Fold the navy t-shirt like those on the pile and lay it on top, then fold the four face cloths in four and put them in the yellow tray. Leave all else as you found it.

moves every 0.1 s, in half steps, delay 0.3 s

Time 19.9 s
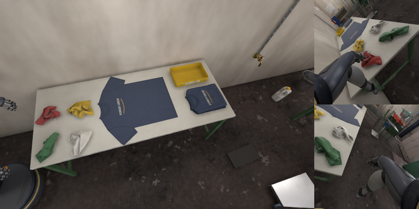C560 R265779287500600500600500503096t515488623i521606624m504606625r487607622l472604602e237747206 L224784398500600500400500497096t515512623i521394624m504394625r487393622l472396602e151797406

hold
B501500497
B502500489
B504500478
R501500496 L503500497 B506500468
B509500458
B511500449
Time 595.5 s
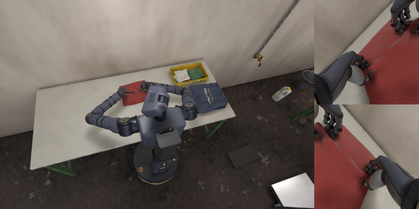C560 R480836488498600504446495584019t515533622i521566624m504568625r487565622l472567610e575793455 L435836473499600505511505401019t515467622i521435624m504431625r488436622l472434609e388783383

Ri500497500r500497500l500497500 Lm500502500r500503500l500503500
R500508500t500500501i500498500 L499510497t500500501i500502500m500501501
Rt500497501i500499500r500498500 Lt499503502i500501501l500502500
Rt499496502i500500501m500500501r500498500l501498500 Lt499505502i500500501r500502500
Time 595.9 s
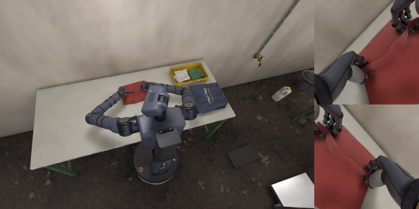C560 R480837488497600505446495584007t516541621i521562623m504564624r487563622l472565609e575793455 L435837473499600505511505401006t516458620i521439623m504435623r488436622l472435609e388784383

R501510498t499495502i500501501 L501512498t499505502l500502500
Rt500500501i500499500m500499500 Lt500501501i500502500m500501501r500502500l500502500
Rt500505499i500496499m500497500r500499500l500498500
R502512501t501508497i500494498m500496499r500499500 Lt500496499i500504499m500503500
Rt501508497m500496499 Lt501491497i500507498m500504499r500502500l500502500
R502510501i500494498r500498500l500499500 L499512497
Ri500494499 Lt501492497
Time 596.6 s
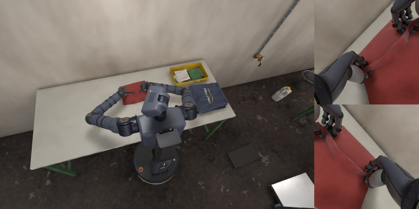C560 R480837488497600505446495584007t516540622i521561624m504563624r487560622l473562609e575793455 L435837473499600505511506401007t516460622i521440624m504437625r488441622l472439609e388784383

Rr500499500 Lm500502500r500501500
Rt500507498
Rt500508497m500497499 Lt500492497i499507498
Ri500494498r500499500l500499500 Lm500503499l500501500
Ri500493498m500497500
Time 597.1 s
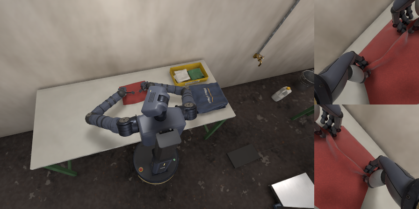C560 R480837488497600505446494584003t516542622i521560624m504560624r487557622l473560609e575793455 L435837473499600505511505401003t516458622i521441624m504440624r488443622l472441609e388784383

Lt501491497r500501500
L499514497
hold
Rt500509497
Rl500499500 Li500508498
Rm500497499
R500510500r500499500 L498512499
R500508500i499492498 L499510497
R500502500 L501504498l500501500
R500496500 L501500498496500499500
R500492500498500499500t500510496m500497499 L501494498t501490496r500501500
R501486498m500497499r500499500l500499500 L501486498498502499500
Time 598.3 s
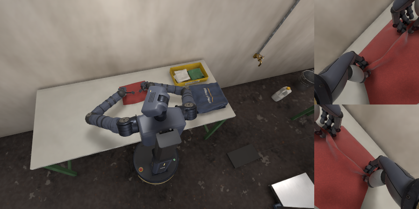C560 R480836488497600505446495584003t516542622i521560625m504560624r487556622l472558609e575793455 L435836473499600505511505401003t516458622i521441625m504440624r488444622l472442609e388784383

R501482498 L500482500
R498484499498498499500 L500484500
R497488501 L500488500
R498490499 L500490500
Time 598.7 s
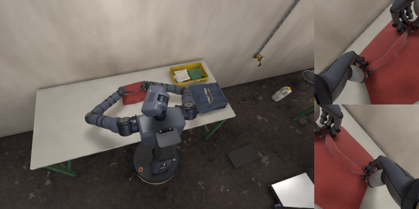C560 R480834488498600504446496584003t516541622i520559625m504559624r487555622l472557609e575793455 L435834473500600504510504401003t516459622i521441625m504440624r488445622l472443609e387783383

R500492500m500497499 L502494501498500499500
Lm500503499
hold
hold
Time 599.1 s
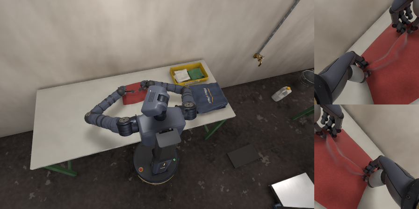C560 R479832488498600503445497584003t516541622i520559625m504559624r487555622l472557609e574791456 L435832473500600503510503401003t516459622i521441625m504440624r488445622l472443609e387782383

R500494500 L500490500
R501484498 L501482498
R501474498 L501472498
R502468501500498500500 L501466498501500503500
R502460501 L500460500
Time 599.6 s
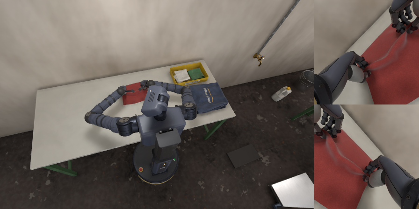C560 R479831488498600503445497584003t516541622i520559625m504558624r487555622l472557609e574791456 L435831473500600503510503401003t516459622i521441625m504441624r488445622l472443609e387781383

R504456501 L504456500
R507456498500498500500 L507454498
R510456497500496500500e508474512 L510454495498498499500
R514454497498496499500 L516454491
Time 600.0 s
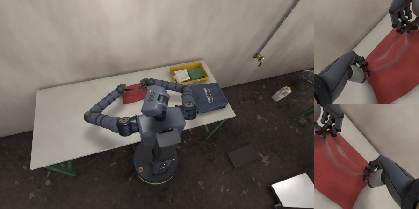C560 R480824488498600503445496583003t516541622i520559625m504558624r487555622l472557609e574788458 L435824472499600503510504401003t516459622i521441625m504441624r488445622l472443609e386779384

R519456494 L521456491498498499500e501482515
R520460493499498497500 L524460488498496499500e502482518
R524466492499496497500 L525466486
R527470491498496499500 L529472485498496499500
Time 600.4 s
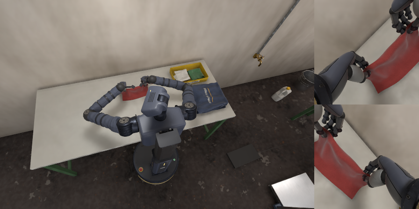C560 R482814488498600503443497582003t516541622i520559625m504558624r487555622l472557609e576783460 L438814471499600503511503401003t516459622i521441625m504441624r488445622l472443609e386776386

R528474489498496499500 L532474484498496499500
R532478489498494499500 L537476482499496502500
R535480488500494500500 L540480479499494502500
R537486486500494500500 L541486477498494499500
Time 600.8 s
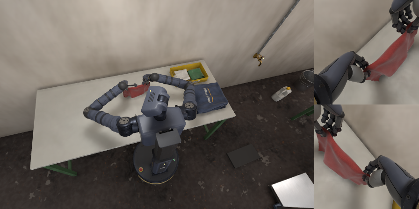C560 R487806486499600502441498581003t516541622i520559625m504558624r487555622l472557609e580780461 L443806468500600502514502401003t516459622i521441625m504441624r488445622l472443609e387773390

R537490486498494499500 L541490477498496499500
R535494486498494499500 L541494477498494499500
R535498486499494497500 L539498476498494499500
R533502487 L538500480500494500500
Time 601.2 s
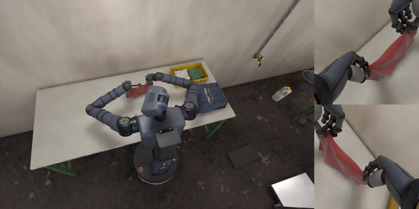C560 R494802483499600502438498578003t516541622i520559625m504558624r487555622l472557609e588778460 L452802464500600501518501402003t516459622i521441625m504441624r488445622l472443609e390773396

R528502489498496499500 L532502482499494502500
R523502491 L525502484
R517500494500496500500 L517502489498498499500
L508500495
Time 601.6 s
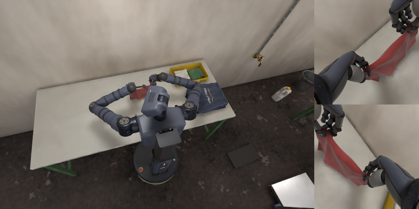C560 R502801480500600501435499576003t516541622i520559625m504558624r487555622l472557609e596777457 L460801459500600501522501402003t516459622i521441625m504441624r488445622l472443609e394774402

hold
L500500500
hold
hold
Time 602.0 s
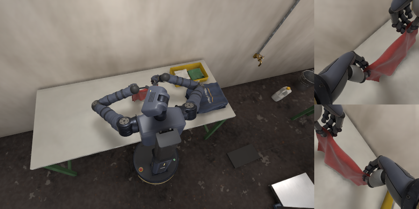C560 R506802479500600501433499574003t516541622i520559625m504558624r487555622l472557609e600777455 L464801457500600500524500403003t516459622i521441625m504441624r488445622l472443609e397775405

hold
hold
hold
hold
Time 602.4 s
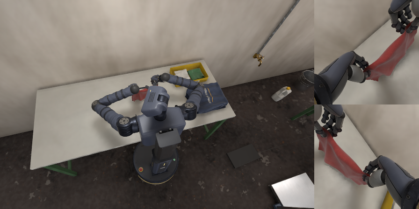C560 R506802479500600500433500574003t516541622i520559625m504558624r487555622l472557609e600777455 L464801457500600500524500403003t516459622i521441625m504441624r488445622l472443609e397775405

hold
hold
hold
hold
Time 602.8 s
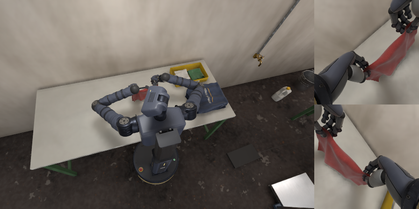C560 R506802479500600500433500574003t516541622i520559625m504558624r487555622l472557609e600777455 L464801457500600500524500403003t516459622i521441625m504441624r488445622l472443609e397775405

hold
hold
hold
hold
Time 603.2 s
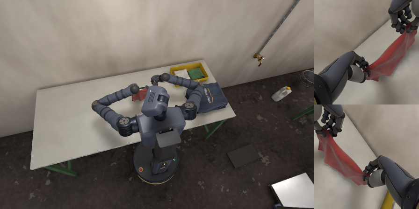C560 R506802479500600500433500574003t516541622i520559625m504558624r487555622l472557609e600777455 L464801457500600500524500403003t516459622i521441625m504441624r488445622l472443609e397775405

hold
hold
hold
hold
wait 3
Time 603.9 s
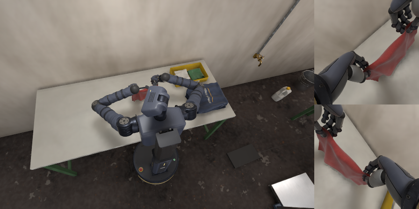C560 R506802479500600500433500574003t516541622i520559625m504558624r487555622l472557609e600777455 L464801457500600500524500403003t516459622i521441625m504441624r488445622l472443609e397775405

R499504504 L499502504
R496508509498500499500 L496508511
R492512514 L491512518498500499500
R488514519499502497500 L490516522496500499500
R487518523497502497500i500492497 L488518525496502499500e494500493
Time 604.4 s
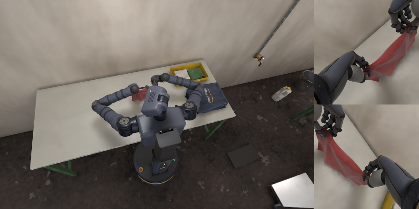C560 R506802479500600500433500574003t516541622i520559625m504558624r487555622l472557609e600777455 L464802457500600500524500403003t516459622i521441625m504441624r488445622l472443609e397775405

R486518525496502499500 L486520527i500508498e496498494
R486520525496502499500i500492498 L485520528498502499500
R486522525497502497500 L487522529496502499500
R486522525 L487524527494502498500t501489496i499508497m500503500l500501500
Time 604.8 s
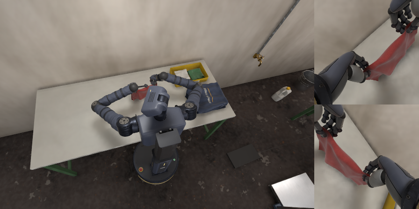C560 R503806484502600498434503575003t516541622i520559625m504558624r487555622l472557609e597778456 L462806462500600497523497403003t516459622i521441625m504441624r488445622l472443609e397776404

R486522525499502497500t500511496m500497499l500499500 L487524527
R488524525497502497500i500492497r500499500 L486522527496502499500r500501500
R486522525497502497500 L486522527496502499500
R488524525497500497500 L487524527496500499500i500509497
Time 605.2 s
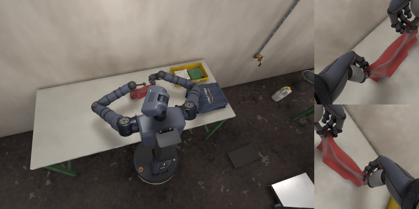C560 R500811489504600496435506576003t516541622i521559625m504558624r487555622l472557609e592779458 L459811469501600494522494403002t516459622i521442625m504441624r488445622l472443609e397777403

R486524525497500497500t500512496 L488526525494500500500
R488526525495500496500 L486526525494500500500t501488496
R486526525495500496500e478498507 L486526525496500499500
R487526523497500497500i499491497m500496499 L489526524496500499500
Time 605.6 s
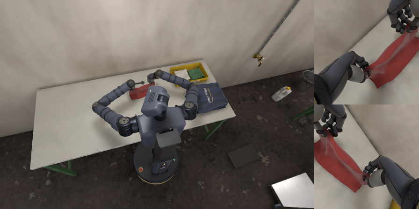C560 R498816495506600493436510576002t516541623i521558625m504558624r487554622l472556609e587781459 L456816474502600491521490403002t516459623i521442625m504441625r488446622l472444609e398778404

R487526523497500497500 L489526524496500499500m500504498r500501500l500501500
R489528524497500497500r500499500l500499500 L489528524496500499500
R489528524496500499500t501512495 L487528523496500499500t501488495
R489528524497500497500 L487528523496500500500
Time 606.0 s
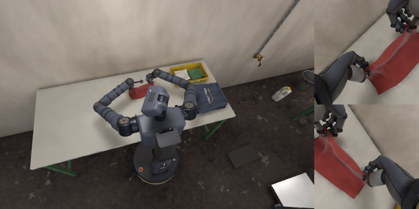C560 R495822500509599489436514575002t516541623i521559625m504558625r487554622l472556609e582781460 L453822480503599486521486403002t516459623i522441625m504441625r488446622l472444609e399780405

R487526523497500497500 L489526524496500500500
R488524521 L490526520496500499500e509498510
R491524518499500497500i500491497 L491524518496500499500
R493518512 L492516514
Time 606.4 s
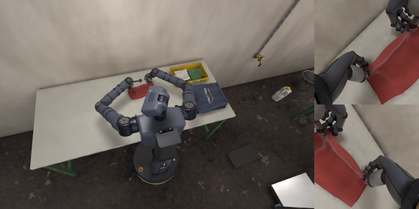C560 R492828505512598486436519575002t516541623i520559625m504558625r487553622l472555609e576782461 L450828485503598483520482404002t516459623i522441625m504442624r488447622l472445609e402781406

R496512509498502499500 L495512509498500499500
R499506504 L497506503
R500502500500500500500
R500500500
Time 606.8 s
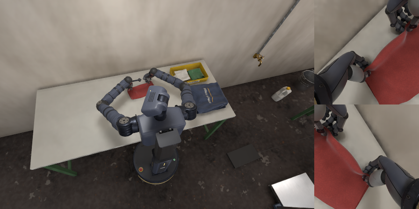C560 R490833509513598484437521575002t516541623i521558625m504558625r487553622l472555609e571783461 L448833488504598480520480404002t516459623i522441625m504442624r488447622l472445609e404781408

hold
L500500500m501503499
R499500502502500501500t500508497i500493498m501497499r500501500l500501500 L499500502504500501500t500492497i499507498r500499500l500499500
R497498503505500504500t499498500i500499500m501502500r500506500l500506500 L500498504506500502500t499503500i499501499m500498500r500493500l500494500
R496498505505500504500t499491501i500504500m500505500r500508500l500508500 L500498506506500502500t499510501i499496500m500496500r500492500l500492500
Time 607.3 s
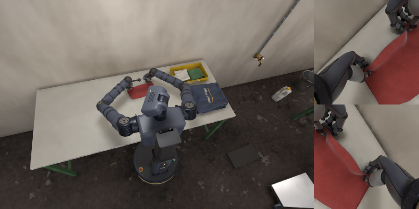C560 R490833509513598484437521575002t516541623i521558625m504558625r487553622l472555609e570783461 L448833489504598480520479404002t516459623i522441625m504442624r488447622l472445609e404782409

R498498506505500504500t499491501r500508500 L500498506506500500500t499510501m500496500r500492500l500493500
R497498503505500504500t499486501i500509500m500508500r500509500l500508500 L498498506506500500500t499514502i500491501m500493501r500491500l500491500
R497498503505500504500t500493500i500504500m500504500r500505500l500505500 L498498506506500502500t500507501i500495501m500496501r500495500l500495500
R497498503505500504500t500491500i500508500m500508500r500509500l500509500 L499498504506500502500t500508500i500492500m500492500r500492500l500491500
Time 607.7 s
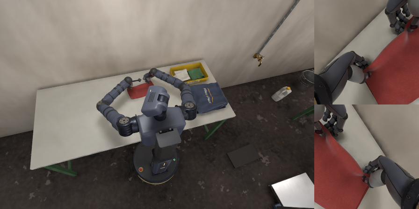C560 R489833510511598487437517575009t516536624i521560625m504561625r487559621l472561609e571783461 L448833490503599483521483404010t515464623i521440625m504439624r488440622l472438609e404782408

R497498503505500504500t500497500i500503500m500503500r500504500l500505500 L500498504508500501500t500501500i500498500m500497500r500497500l500497500
R496498505505500504500t500492500i500509500m500509500r500509500l500510500 L500500506508498501500t500508500i500492500m500491500r500491500l500491500
R496498505505500504500 L498500506i500494500
R497500501503500503500 L499498502502500501500
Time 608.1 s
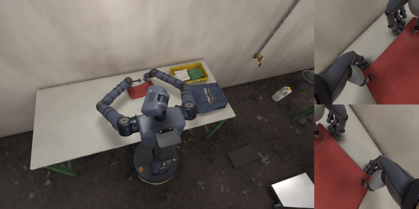C560 R489833511508599491436513576028t515525624i521568625m504568625r487568622l472570609e572784460 L448833491502599488521488403028t515475624i521431626m504432625r488432622l472429609e403782408

R500500500r500502500
hold
L500500500
R500498500r500501500 L498498499i500499500r500499500l500499500
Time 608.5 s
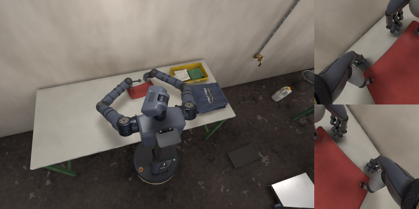C560 R488833512506600493436509576042t515519624i521575625m504575625r487575622l472578609e572785460 L448832492502600491521491403041t515481625i521425626m504425625r488424622l472423609e403783407

R501486498502494501500t500499500 L494488498502502501500
R501472496502488501500t500498500i500502500m500502500r500502500l500502500 L489474496502504501500t500502500i500498500m500498500r500498500l500498500
R503466493502484501500 L483464494503506499500
R502468488501478503500t500498500i500502500r500502500l500502500 L478462490504508500500t500503500i500497500m500497500r500497500l500497500
R501476485501472503500 L472464485504510501500t500504500i500497500m500497500r500497500l500497500
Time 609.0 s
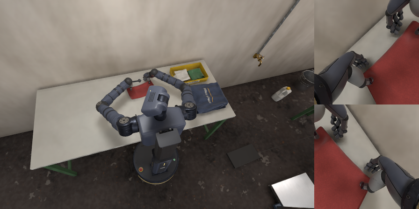C560 R488831512506600494434508575042t515518624i521575625m504576625r487576622l472578609e573784460 L447831492501600492521492403043t515482625i521424626m504424625r488424622l472422609e403782407

R497482484501470503500t500498500i500502500m500501500r500502500l501502500 L466468483502512501500i500497500m500497500r500497500l500497500
R494488481501470503500r500501500 L463474479500512500500t500504500i500496500m500496500r500496500l501496500
R491490477501470503500t500498500m500502500r500502500 L464478476501510498500
R490492477501470503500r500501500l500501500 L466480472503510499500t501505500i500495500m500495500r500495500
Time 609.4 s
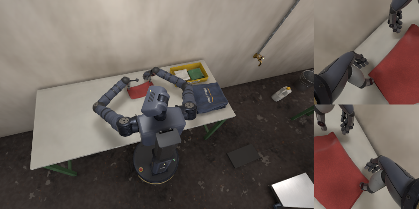C560 R488825510505600496423506563046t515516624i521577625m504578625r487578622l472580609e576782460 L442824490501600494515494401048t515485625i521421626m504421625r488421622l472419609e397779403

R490494477501470503500t500498500i500502500m500502500r500502500l500501500e503492503 L465484469502512501500i500497500m500497500r500497500l500497500
R490496477501470503500r500501500e501496503 L464484471502512501500t500505500i500495500m500495500r500495500l500495500
R489498479501470503500r500501500l500501500e496502500 L466484472502512501500t500504500e472480461
R488500476499470504500m500501500e494504500 L469482473500512500500t500506500i500495500m500494500r500495500l500496499
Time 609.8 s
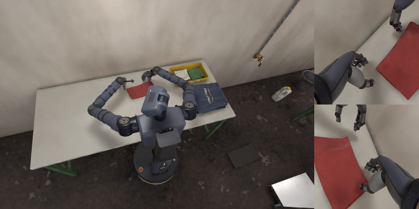C560 R487822505504600498410504544050t515514624i521579625m504579625r487580621l473582609e577782460 L434818485501600496507496400057t515489625i521417626m504417625r488416622l473415609e391776395

R489498479499470504500t500499500i500501500m500501500r500501500l500501500 L469482473501510498500i500496500r500496500l500497499
R489500479499470502500l500501500 L471482474503510499500t500506500i500494500m500494500r500494500l500495498
R489502479499470502500t500498500i500501500m500501500r500502500l500502500 L471482474502510501500i500495500r500495500
R489502479499470502500l500501500 L471484474500510500500t500505500i500495500m500495500r500495500l500495498
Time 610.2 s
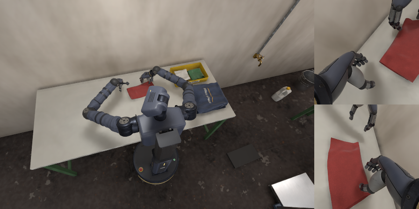C560 R484822500502600500402502522053t515513624i521581625m504581625r487581621l473583609e577781461 L427815479500600497497497400068t515495625i521412626m504412625r488411622l473409609e385772387

R488502481499470502500i500501500m500502500l500501500 L472484472500508500500t500505500i500495500m500495500r500495500l499495498
R488502481499470502500i500501500 L474484473501508498500t500505500i500495500m500494500r500495500l499495498
R486504480499470504500t500499500i500502500r500501500l500501500 L476484474501510498500t500505500i500496500m500495500r500495500l500496498
R486504480499470504500 L476484474502510501500t500504500i500496500m500495500r500495500l500496498
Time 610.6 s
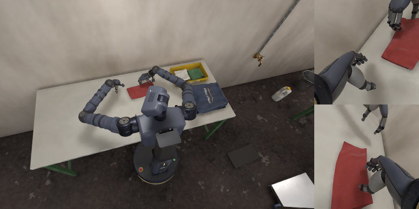C560 R481822496500600500400500499055t515512624i521581625m504582625r487583621l472585609e574782461 L420811473500600498490498401080t515501625i521405626m504406625r487405622l473405607e381769378

R486504480501472503500t500498500m500501500r500502500l500501500 L476484474502510501500t500504499i500496499m500495500r500495500l500496498
R487504482501474503500 L477486476501508498500t500504499i500496499m500496500r500496500
R489506483499476502500 L483488478501508498500t500504499i500497499m500496500r500496500l500498499
R492506486500480500500 L487492482500506500500i500498499l500498499
